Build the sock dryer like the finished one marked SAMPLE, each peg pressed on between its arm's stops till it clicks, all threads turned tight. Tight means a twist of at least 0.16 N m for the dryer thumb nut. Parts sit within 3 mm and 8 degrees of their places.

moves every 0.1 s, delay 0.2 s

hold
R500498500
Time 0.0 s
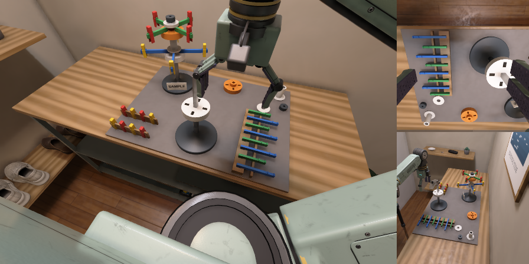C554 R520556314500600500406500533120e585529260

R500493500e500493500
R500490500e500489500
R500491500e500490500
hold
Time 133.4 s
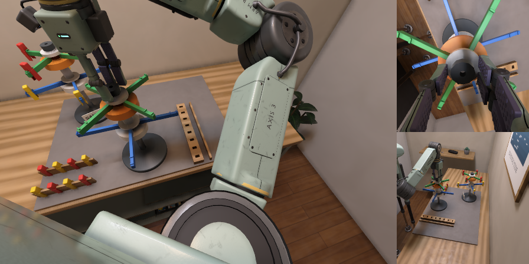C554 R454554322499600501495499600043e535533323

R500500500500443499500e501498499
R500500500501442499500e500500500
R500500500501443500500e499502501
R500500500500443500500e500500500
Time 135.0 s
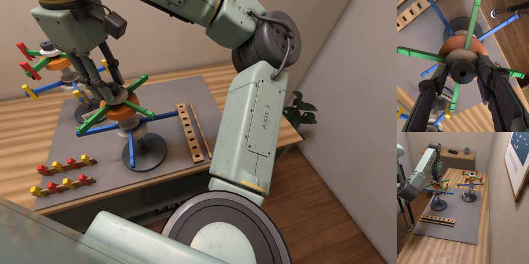C554 R454554322499600501471501404043e533536325

R500500500500500500487
hold
R500500500500501500500
hold
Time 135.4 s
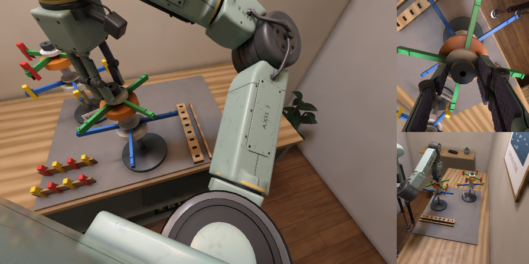C554 R454554322499600501471501404042e533537325

R500500500500505500500
R500500500500523500497
R500500500500542500500e512476484
R500500500499554501500
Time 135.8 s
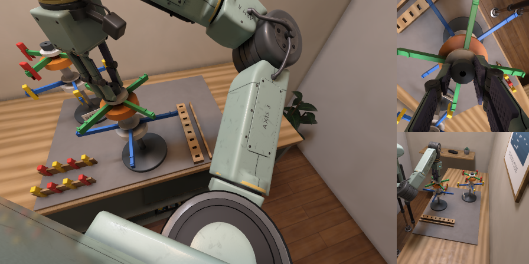C554 R454554322499600501460501408031e534535324

R500500500499557501500
R500500500499558501500e506483486
R500500499499557500500e501495496
R500500499499556501500e500502501
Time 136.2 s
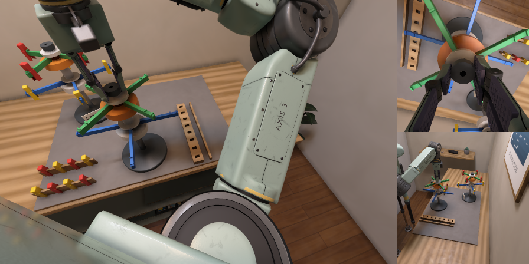C554 R453554322499600501411500454031e538526318

R500500499500556501500e501499499
R500500499500556501500e501498498
R500500500499557501500e500499499
R500500500499556501500e500500500
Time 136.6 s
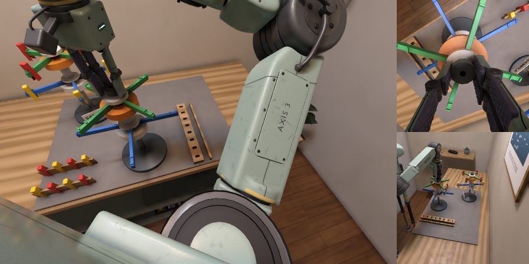C554 R454554322499600501405499532031e539525316

R499500500499557501500e499503503
R499500500499557501500e499502502
R499500500499557501500e500500500
R499500500500556501500e500500500
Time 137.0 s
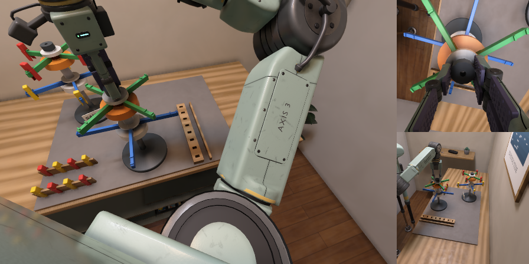C554 R454554322499600501465499594031e539525316

R499500500500557500500e500500500
R499500500499558501500e500499499
R499500500499556501500e501498498
R499500500499558501500e501500500
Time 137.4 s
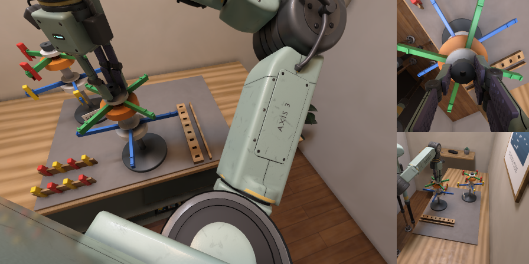C554 R454554322500600501533499595031e539525316

R499500500500556501500e499504503
R499500500500556501500e499504503
R500500500499557501500e501500500
R500500500499558501500e502498498
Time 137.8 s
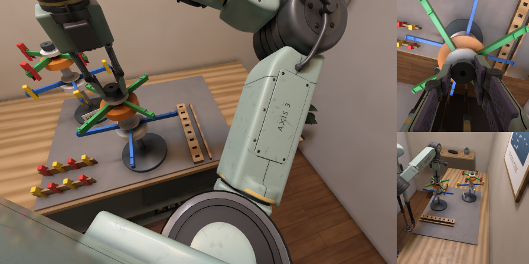C554 R454554322499600501591500543031e539524316

R500500500500556501500e501500499
R500500500500557501500e500501500
R500500500499557501500e501499499
R500500500499556501500e502497497
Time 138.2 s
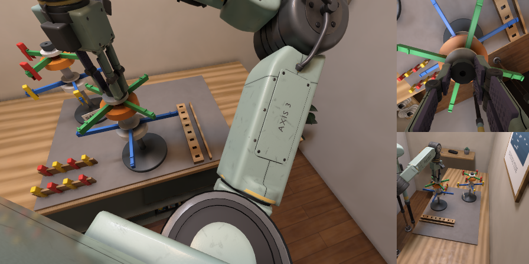C554 R454554322499600501589501455031e539524316

R500500500500554501500e503489491
R500500500500534500500
R500500500500515500500
hold
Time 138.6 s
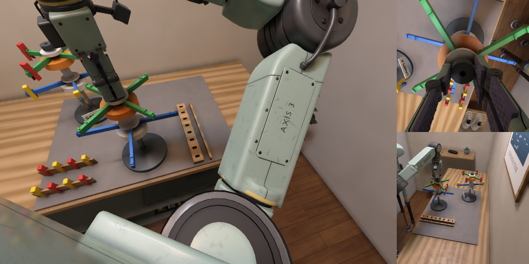C554 R454555322499600501541501409031e540521313

hold
R500500500500499500512
hold
R500500500500499500500
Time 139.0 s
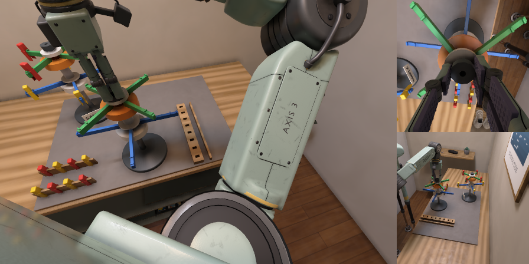C554 R454555322499600501539501408031e540521313

R500500500500495500500
R500500500500477500500
R500500500500457500500e493524520
R500501500500446500500
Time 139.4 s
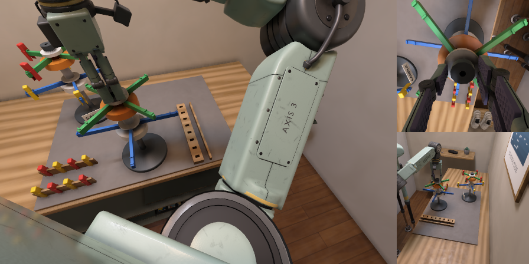C554 R454555322499600501551501414043e539523314

R500501500501443499500
R500500500501444499500e491517513
R500500500501444499500e496507505
R500500500500443499500e499503502
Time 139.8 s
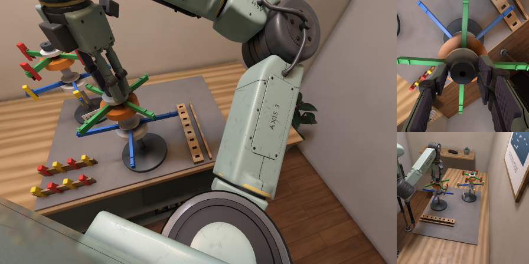C554 R454555322499600501593501464043e536531321

R500500500500444499500e499501501
R500500500500444500500e500499499
R500500500501443500500e501498498
R500500500501443500500e500500500
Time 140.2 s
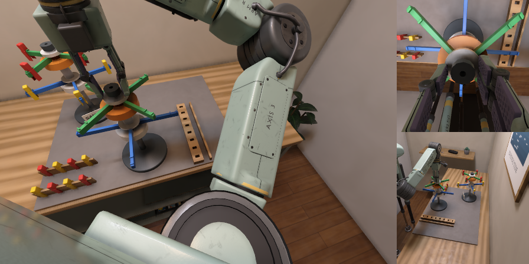C554 R454555322499600501587500550043e535533323

R500500500501443500500e499501501
R500500500500444499500e500500500
R500500500500444499500e500498499
R500500499501444500500e500500500
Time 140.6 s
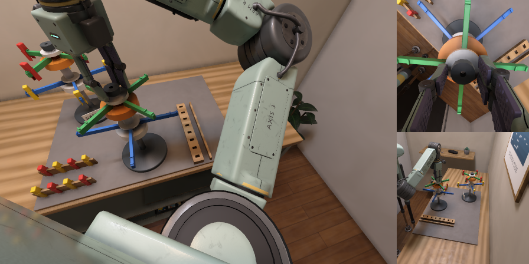C554 R454555322499600501533499594043e535533323

R500500500501444500500e500502501
R500500500501444500500e500500500
R500500500500444499500e500498499
R500500500500444499500e499500500
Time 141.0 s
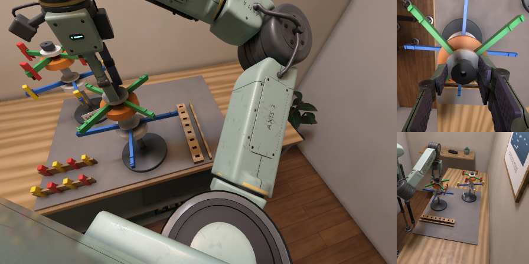C554 R454554322499600501447498585043e535533323

R500500500501443499500e499501501
R500500500501444500500e500499500
R500500500501444500500e501498499
R500500500500443499500e500500500
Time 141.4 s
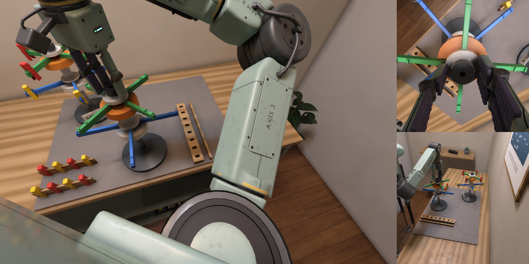C554 R454555322499600501402499522043e535534323

R500500500500443499500e499502501
R500500500500444499500e500500500
R500500500501443500500e501499499
R500500500501443500500e498503502
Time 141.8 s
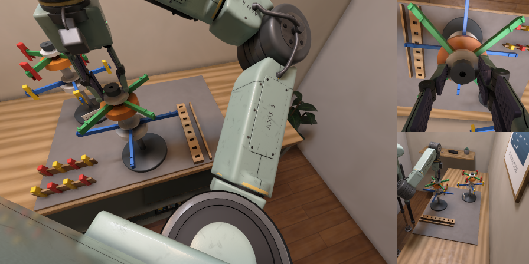C554 R454555322499600501416500446043e535534323

R500500500501447500500e494511507
R500500500500465499500
hold
hold
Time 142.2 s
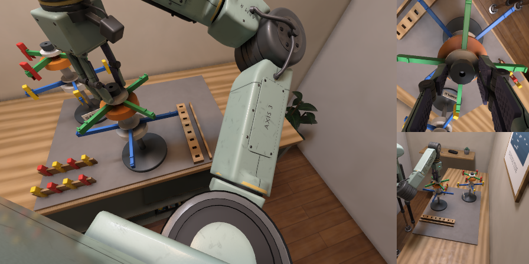C554 R454554322499600501470500405043e534536325

hold
R500500500500501500486
hold
hold
R500500500500505500500
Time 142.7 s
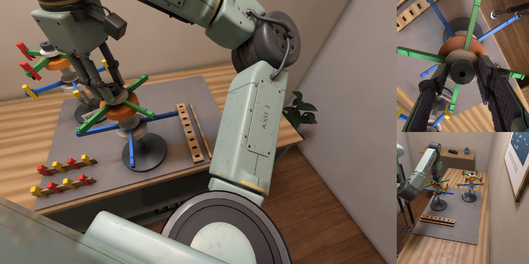C554 R454554322499600501471500404042e533536325

R500500500500523501500
R500500500500543501500
R500500500500554500497e514471479
R500500500499556500500
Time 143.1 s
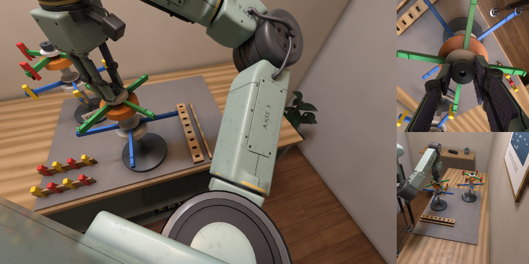C554 R454554322499600501459500409031e534535324

R500500499499556501500e508482485
R500500499499557501500e502496496
R500500499499557501500e500502502
R500500499499557501500e500500500
